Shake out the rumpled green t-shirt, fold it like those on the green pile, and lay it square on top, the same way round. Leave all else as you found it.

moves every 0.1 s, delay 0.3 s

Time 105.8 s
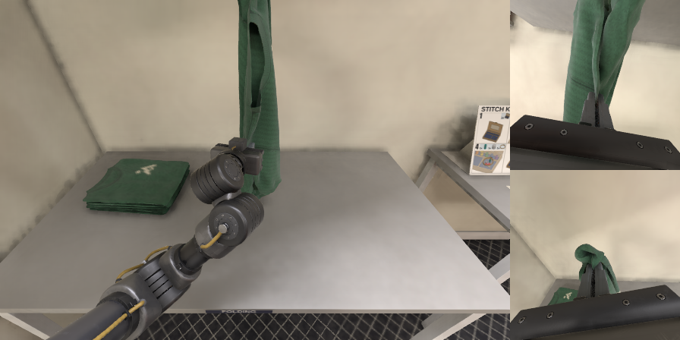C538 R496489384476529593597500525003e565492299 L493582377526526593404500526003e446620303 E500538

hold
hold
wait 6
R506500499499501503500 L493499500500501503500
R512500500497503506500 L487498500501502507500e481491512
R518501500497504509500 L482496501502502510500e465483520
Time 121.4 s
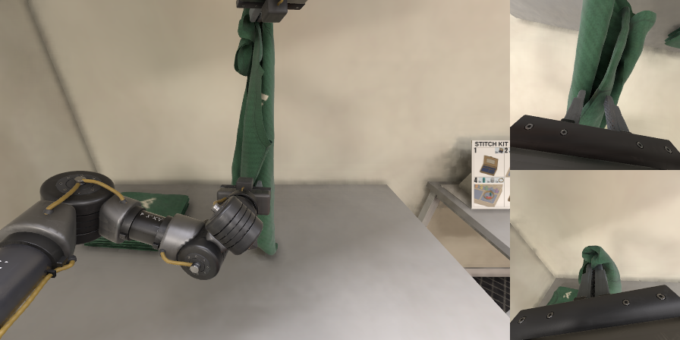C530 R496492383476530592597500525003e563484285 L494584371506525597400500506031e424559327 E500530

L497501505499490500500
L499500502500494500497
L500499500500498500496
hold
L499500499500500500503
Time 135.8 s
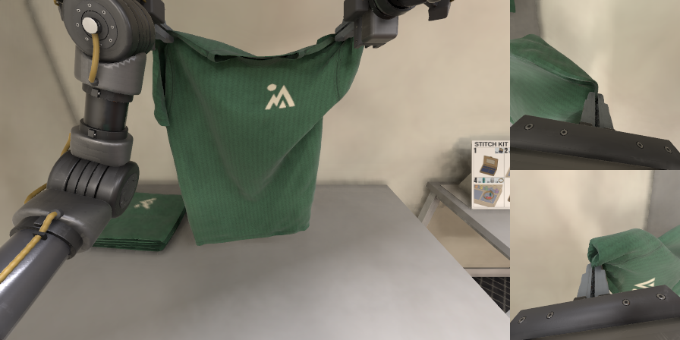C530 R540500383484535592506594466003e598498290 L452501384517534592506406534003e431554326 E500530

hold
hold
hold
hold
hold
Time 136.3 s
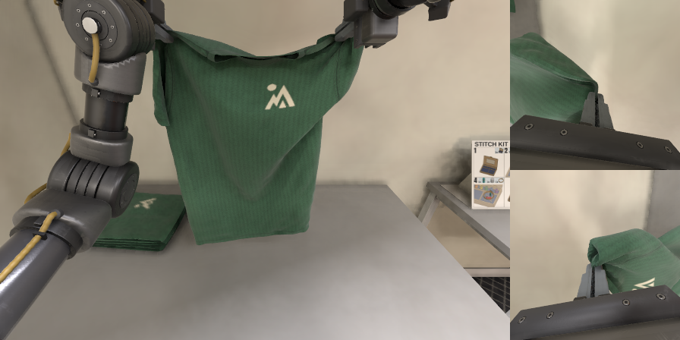C530 R540500383484535592506594466003e598498290 L452501384517534592506406534003e431554326 E500530

hold
hold
hold
hold
hold
hold
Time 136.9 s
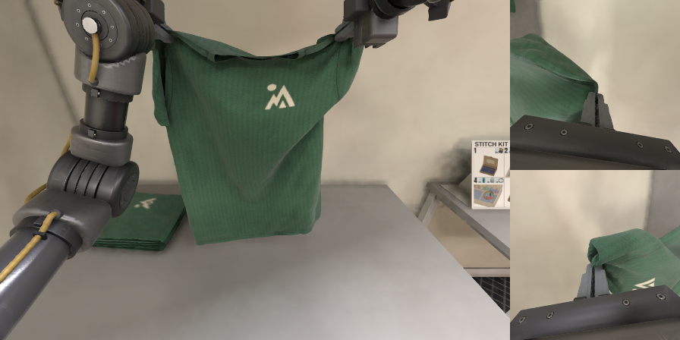C530 R540500383484535592506594466003e598498290 L452501384517534592506406534003e431554326 E500530

hold
hold
hold
hold
hold
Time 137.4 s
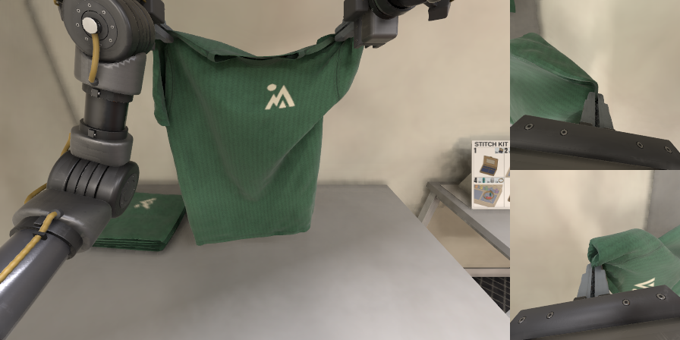C530 R540500383484535592506594466003e598498290 L452501384517534592506406534003e431554326 E500530

hold
hold
hold
hold
hold
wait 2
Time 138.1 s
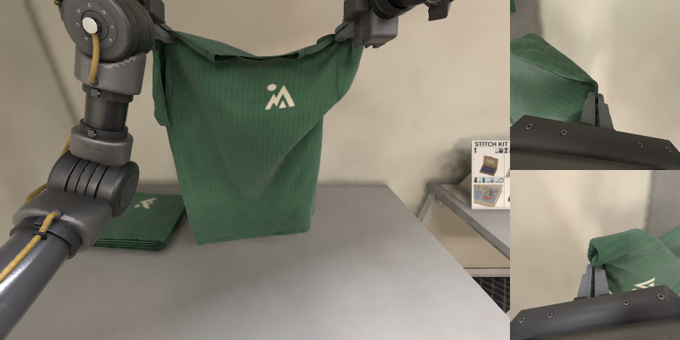C530 R540500383484535592506594466003e598498290 L452501384517534592506406534003e431554326 E500530

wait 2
R503516483506500501500e521508493 L497514484506500499500
R505527474511500502500e533515492 L494523476511500498500
R504505502510500502500e516512501 L494502506509500499500e511524501
R500469546e479497513 L497466550e556484498
R499461559e465487512 L503463563e560467496
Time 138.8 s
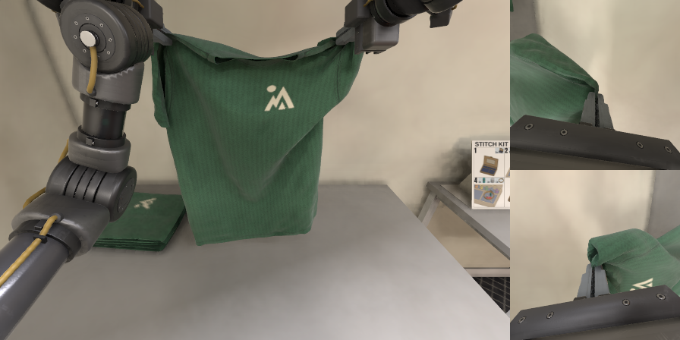C530 R541505378484528595505596473003e605501288 L450505379517527595505404527003e426561327 E500530

R501478537e478491505 L505482540e531478496
R500503495e505499495 L500506496e498510501
R499526455e527505486 L497527454
R500543432e536506480 L498545431
R501540441 L501544440
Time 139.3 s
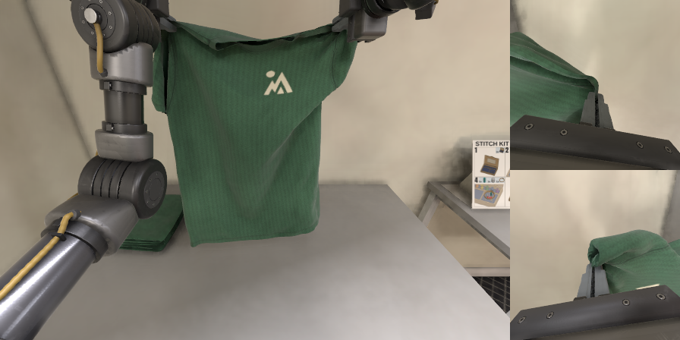C530 R541497392484525595504597475003e598499289 L450497395518525595505403525003e442556324 E500530

R501524470 L501527470
R500497510 L500498509e511498500
R499469547 L500469545e536471501
R499450568499500500500 L501450566e547449500
R500456557e464491514 L503457555e535454497
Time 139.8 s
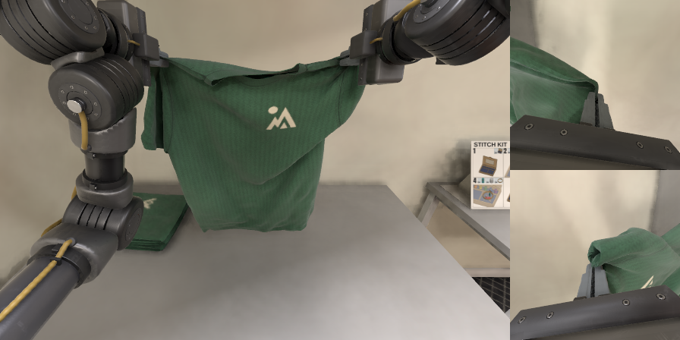C529 R541510374484524596504597476003e608501286 L450510377517524596504403523003e430572327 E500530

R500476528e480494505 L502478527
R499505488e509503497 L499505486
R500532453 L498529451
R502551433 L500547431
R503542446 L502539444
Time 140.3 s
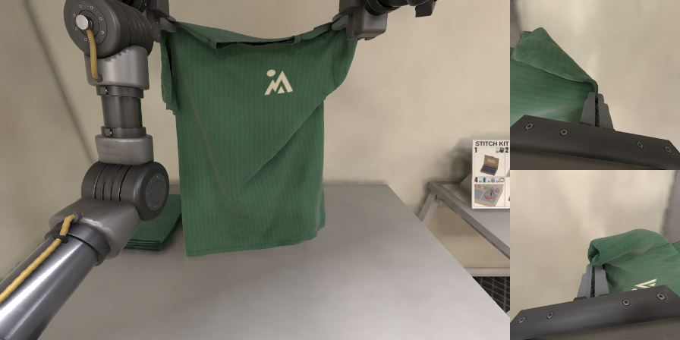C530 R540496392484525595504597475003e598498290 L450497394518525595504403525003e443558325 E500530

Re512506497
R499489517 L499489515
R500464552 L499466549
R502458558 L501459554
R502477526e487496505 L501479524
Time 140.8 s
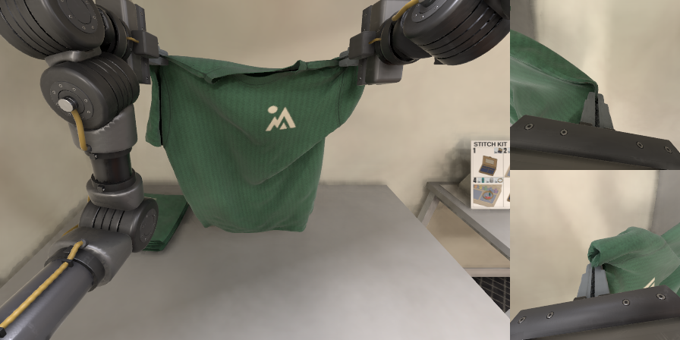C529 R541509376484525596504597476003e608502288 L450509377517524596504403523003e436573327 E500530

R501496492e503497494 L500497491
R500500477 L498502477
R500498481 L499499481
hold
hold
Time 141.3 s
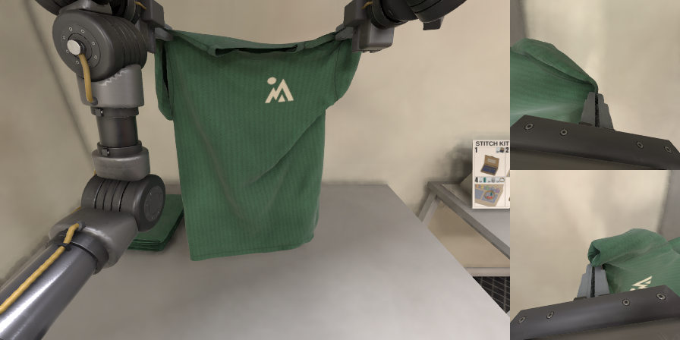C530 R541500386484524596504597476003e603500289 L450500385518524595504403524003e440563326 E500530

hold
R500500500
hold
hold
L499499498
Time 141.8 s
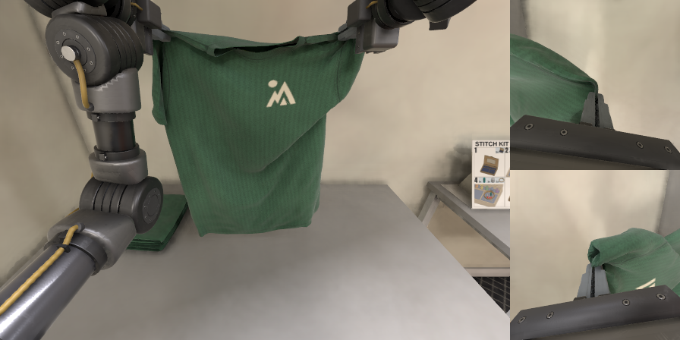C530 R541500384484525595504597475003e603500288 L450500384518525595504403524003e439563326 E500530

R499499499 L499499499
L499498499
hold
R500499498 L500499498
hold
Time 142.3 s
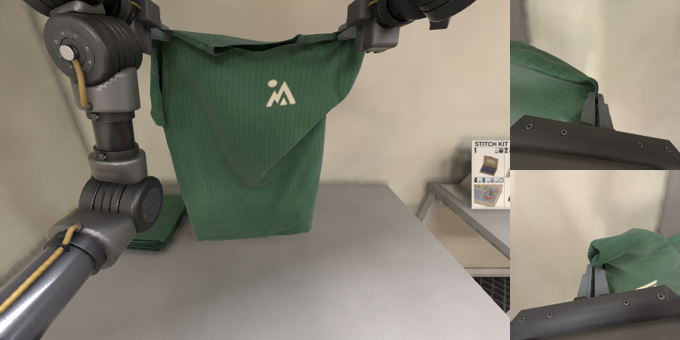C530 R541499383484525595504597475003e603500288 L450500383518524595504403524003e439563326 E500530

hold
hold
hold
hold
hold
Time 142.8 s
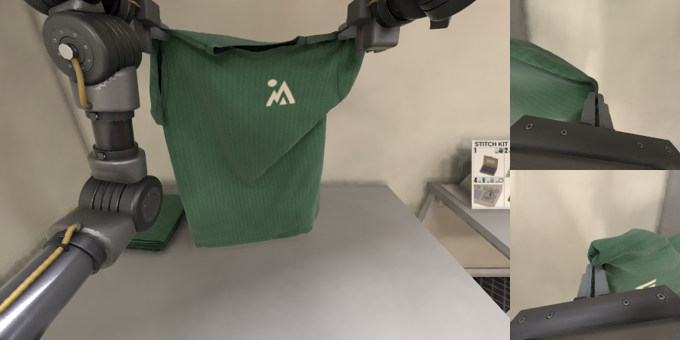C530 R541499383484525595504597475003e603500288 L450500383518524595504403524003e439563326 E500530

E500512
E500538
E500573
E500603
E500618
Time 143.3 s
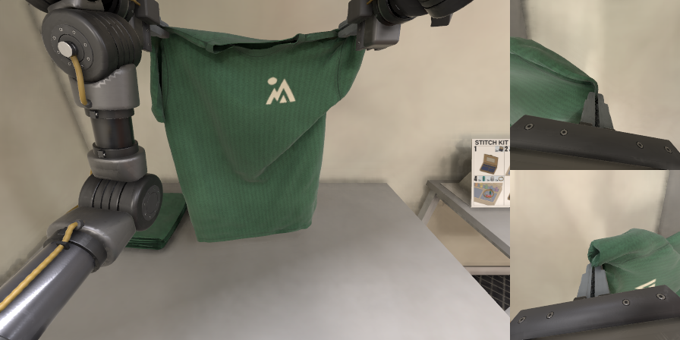C532 R541498383484525595504597475003e603499288 L450499383518524595504403524003e439562326 E500532

E500612
E500587
hold
hold
hold
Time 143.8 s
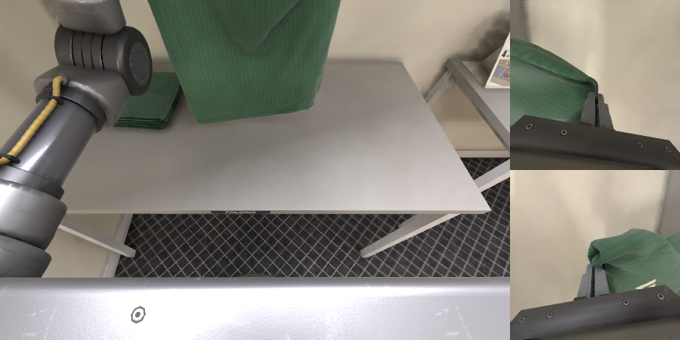C563 R541487389483525595505597475003e603488294 L450487388517524595504403524003e439551331 E500563

hold
hold
hold
hold
hold
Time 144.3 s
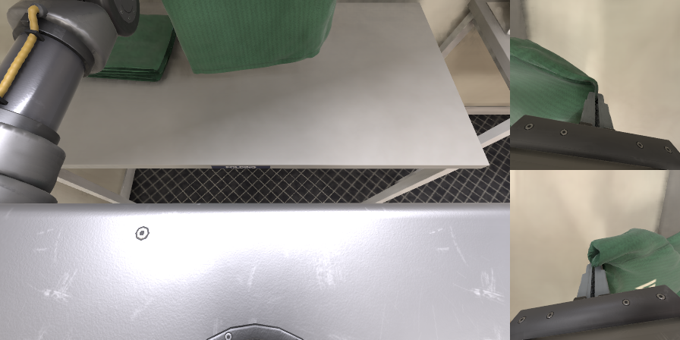C567 R541485390483525595505597475003e603486295 L449486390517524595504403524003e439549333 E500568

hold
hold
hold
hold
hold
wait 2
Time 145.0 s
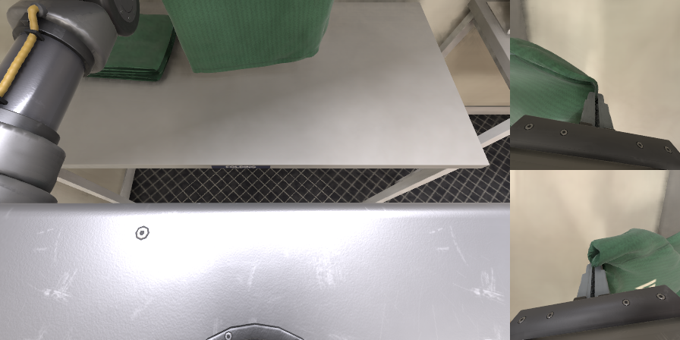C568 R541485390483525595505597475003e603486295 L449486390517524595504403524003e439549333 E500568

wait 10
E493498
E473490
E442479
E407465
E377454
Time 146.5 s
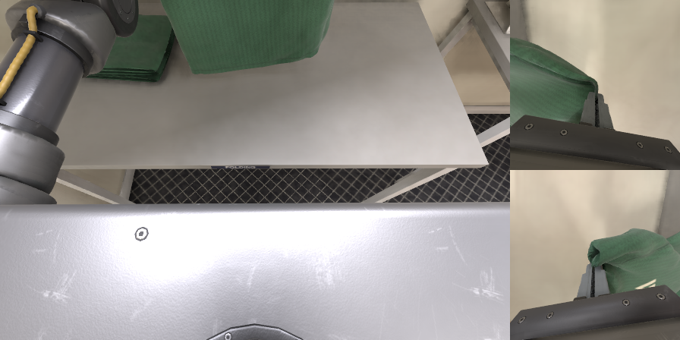C567 R539486391482525595505597476003e602486296 L448486389516524596504403524003e438549332 E499568

E355446
E345442
E346443
E362449
E387458
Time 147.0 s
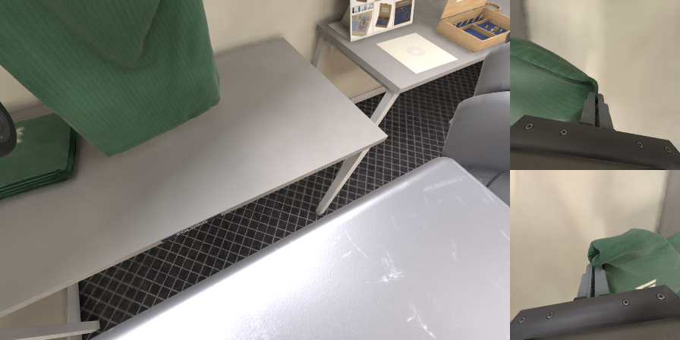C554 R439490383430525567518597483003e546490344 L366490329458524587489403522003e391553277 E464554

E421471
hold
hold
hold
hold
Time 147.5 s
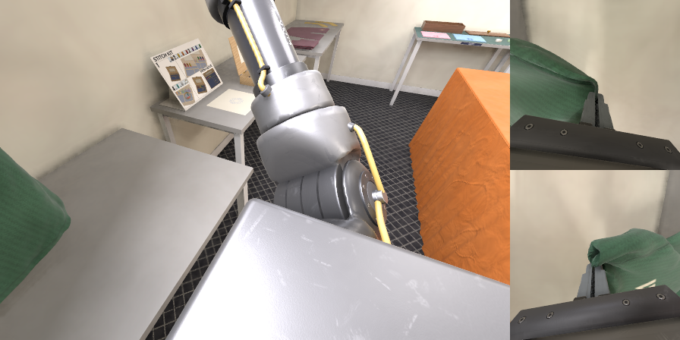C542 R367494330405525521524597495003e479495351 L333494246419524553480403513003e381558214 E432543

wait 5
E506500
E525499
E555498
E589497
E620496
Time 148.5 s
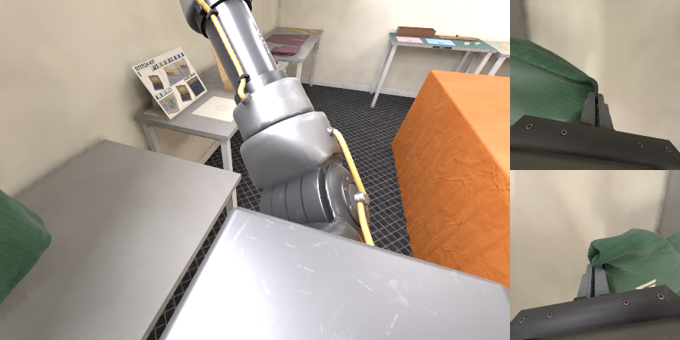C542 R364495326405525518525597496003e475495351 L332495241417524550479403513003e382558211 E431542

E643496
E654496
E654496
E640496
E617497
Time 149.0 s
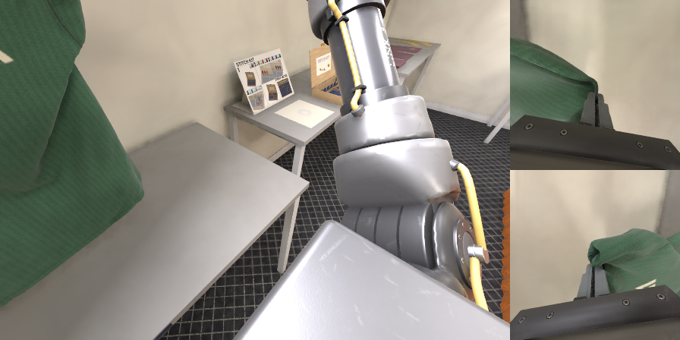C541 R431495378427525563519597484003e539495344 L361495320453524585488403521003e389558269 E461541

E583498
hold
hold
hold
hold
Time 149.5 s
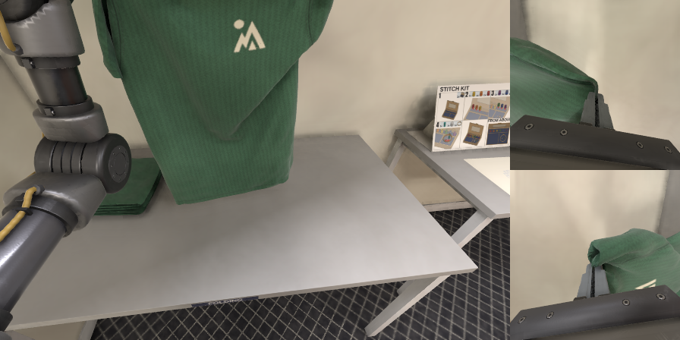C540 R534495386479525595506597476003e600496294 L443496382513524596503403524003e435559324 E497540

hold
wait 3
R502499506501500499500 L501499498505498499500
R503499513 L503499497510496499500
R504501520501500498500 L505499497513495499500
R504502523500500498500 L505499497513495499500
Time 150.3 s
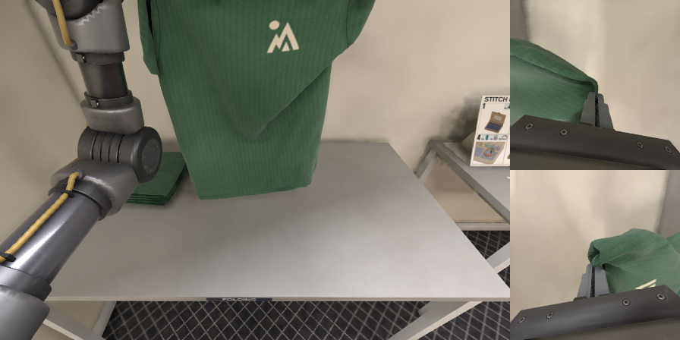C540 R541495385484525596505597476003e603496289 L450495384517523596504403522003e439560327 E500540

R505502526501500498500 L507500496514495499500
R504500526501500498500 L508500495514495499500
R504500528501500498500 L510500494513496499500
R503500529501499498500 L511499493513496498500
R502501531 L513499493513496498500
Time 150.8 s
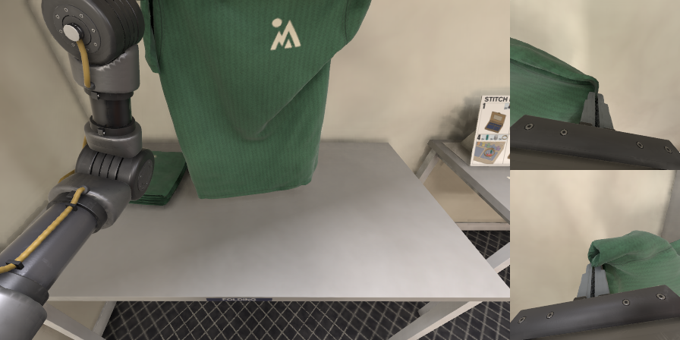C540 R544496396484525596508597476003e600499294 L453495382508500600501400500003e430570327 E500540

R502500532501500498500e482503512 L513500495513496499500
R501501532e479502513 L513500495510500499500
R500500531501500498500 L513501495506504499500
R500500530501500498500 L517501495504506500500
R502501530501500498500 L519501497504506500500
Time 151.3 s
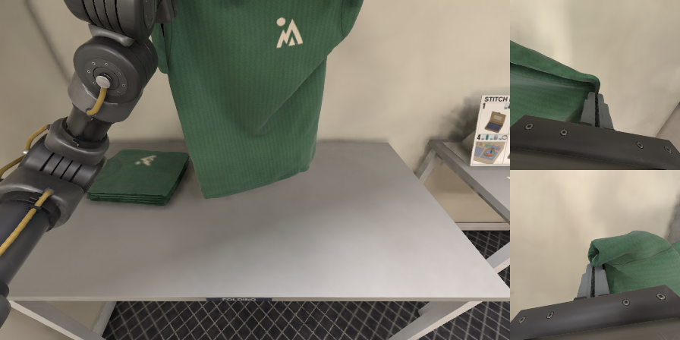C540 R545496411484525596511597477003e594501299 L459496380501480598500402480003e411566325 E500540

R501500528501500498500 L518500497504506500500
R499500525501500498500 L516500496504507500500
R497499522501500498500 L514499496505506500500
R497500521501500498500 L514500497505506499500e517519500
R498500520501500498500 L513500497505506499500e518521499
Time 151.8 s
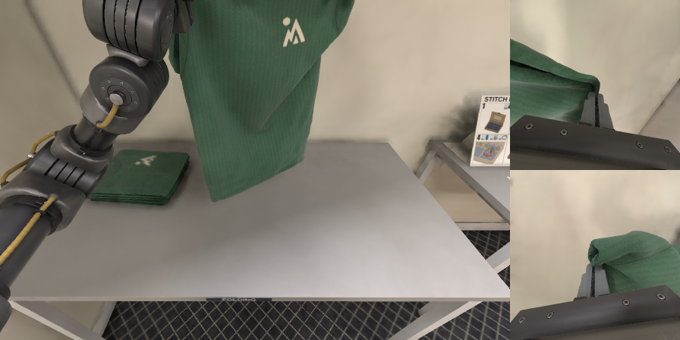C540 R545497427484525596515596477003e578504308 L468496377512473595496404473003e413570325 E500540

R499499516 L511501498504506499500
R499499509501501499500 L506500499
hold
hold
hold
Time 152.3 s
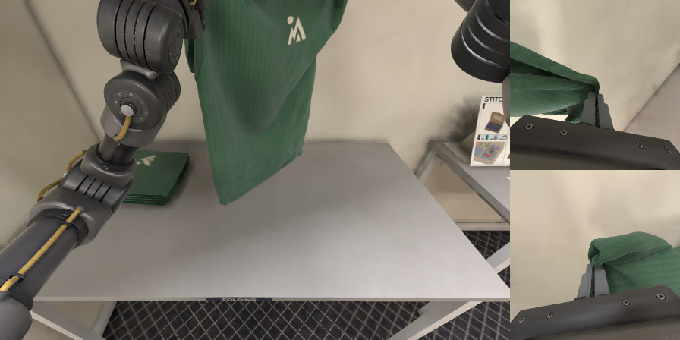C540 R544497435485525596518596478003e559508312 L474497377520466592492406467003e421580324 E500540

hold
hold
hold
L499500500
L499501501
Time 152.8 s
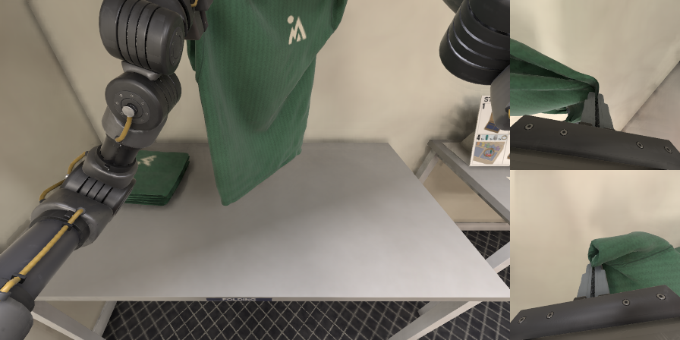C540 R544497435485524596518596478003e559508313 L474496377520466592492406467003e420579325 E500540

R501499499
hold
hold
hold
hold
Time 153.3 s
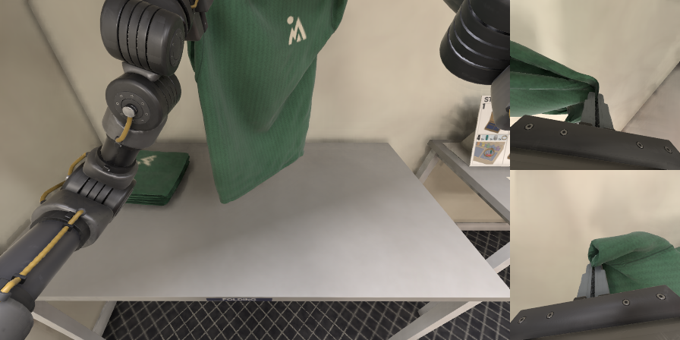C540 R544497435485524596518596478003e559508313 L473497377520466592492406467003e421580325 E500540

hold
hold
hold
hold
hold
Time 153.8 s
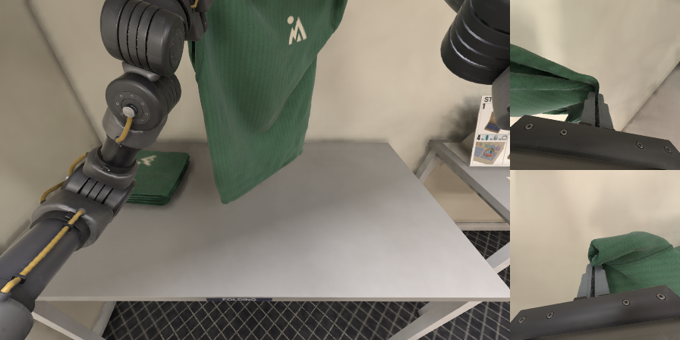C540 R544497435485524596518596478003e559508313 L473497377520466592492406467003e421580325 E500540

hold
hold
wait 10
L500499499e485491500
Le468478500
Le458468498
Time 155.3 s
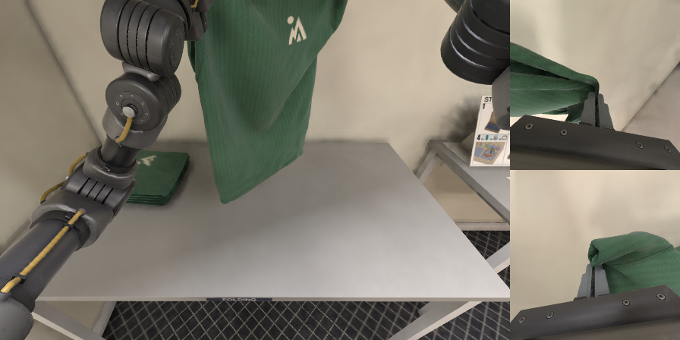C540 R544497435485524596518596478003e559508313 L473497377520466592492406467003e421580325 E500540

L499500499e460467495
L500500499500501501500e465466495
Le468464494
Le473462491
Re502500500 Le476461490
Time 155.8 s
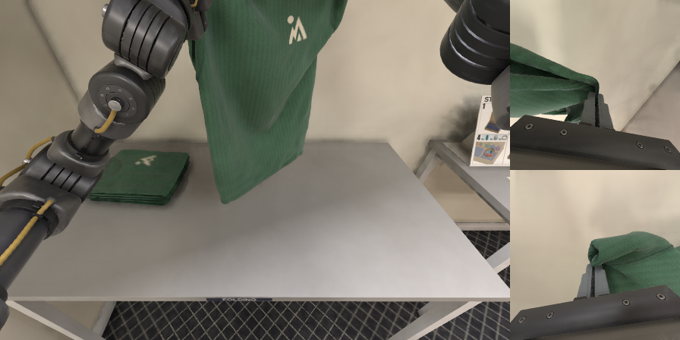C540 R544497435485524596518596478003e559508313 L473497377520466592492406467003e403565323 E500540

Le480461489
Le483459488
Le486457486
Le490455485
Le493457484
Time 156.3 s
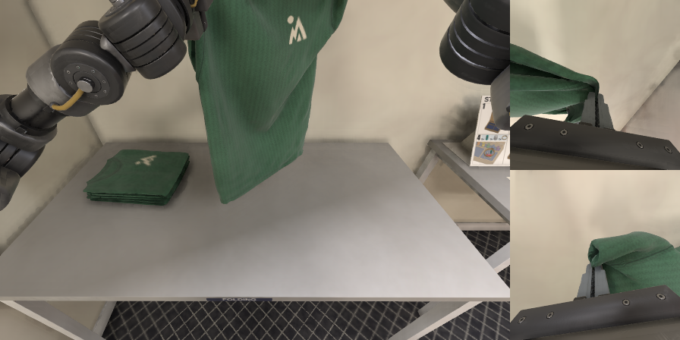C540 R544497435485524596518596478003e559508313 L474497377520466592492406466003e391545318 E500540

Le497455483
Le500454481
Le504453479
Le507460481
Re502500500
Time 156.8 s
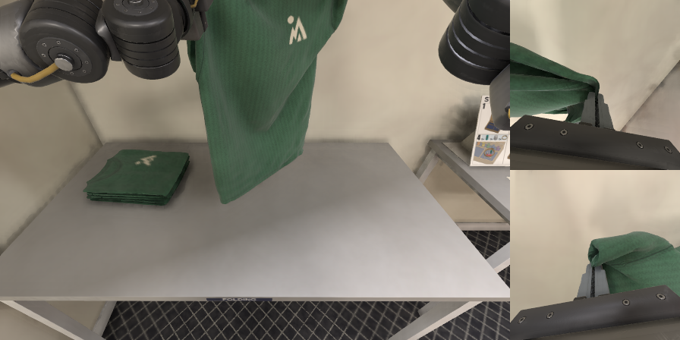C540 R544497435485524596518596478003e559508313 L474497377521466592492406466003e388521309 E500540

hold
hold
hold
hold
hold
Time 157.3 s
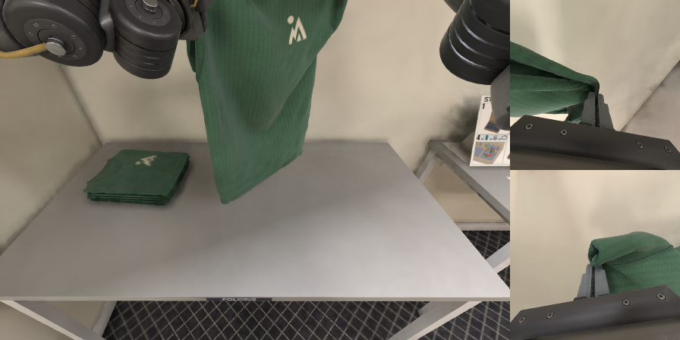C540 R544497435485524596518596478003e559508313 L474497377521466592493406467003e389511305 E500540

hold
hold
hold
hold
hold
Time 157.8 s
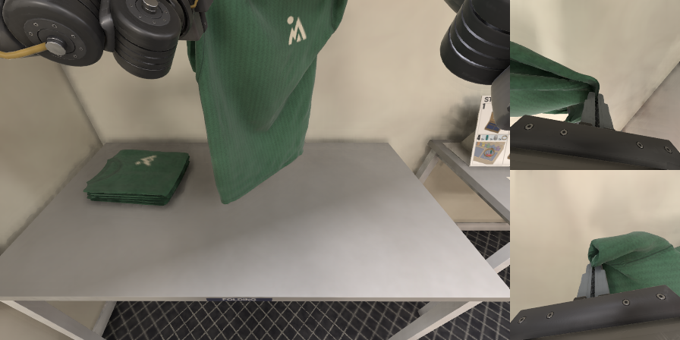C540 R544497435485524596518596478003e559508313 L474497377521466592493406467003e389511305 E500540

B500500499
B500500494
B500500486
B500500476
R503500500 B500500467
R504500500 L503500499 B500500457
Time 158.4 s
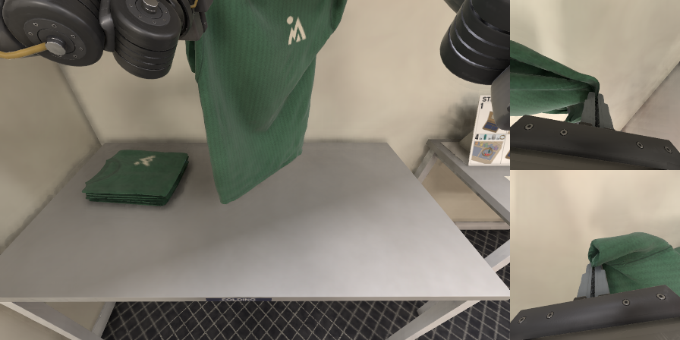C540 R544497435486524596518596478003e560508313 L474497377521466592493406467003e390511305 E500540

L503499499 B500500449
R503499499 B500500442
L502499499 B500500436
R502499499 B500500430
B500500424
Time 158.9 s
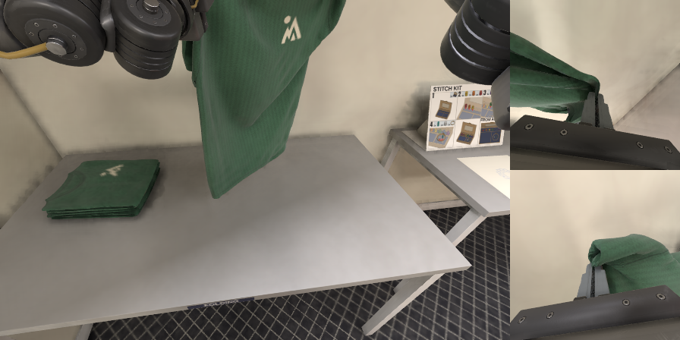C540 R544497435485524596518596478003e558508314 L474497377521466592493406467003e388511302 E500540

R502499499 B500500419
B500500417
L501499499 B500500414
B500500413
R500499498 B500500413
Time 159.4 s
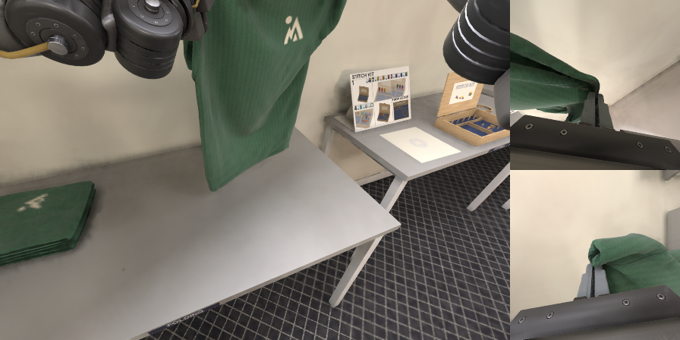C540 R545497435485524596518596478003e560508312 L474497377521466592493406467003e390511305 E500540

B500500414
R501499499 B500500416
B500500418
B500500422
B500500427
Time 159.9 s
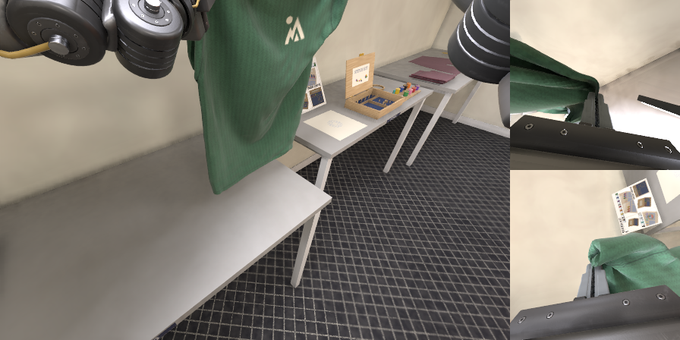C540 R545497435485524596518596478003e561508312 L474497378521466592493406467003e390511305 E500540

B500500433
R499499499 B500500441
B500500448
L498500498 B500500456
R497499500 L497500498 B500500463
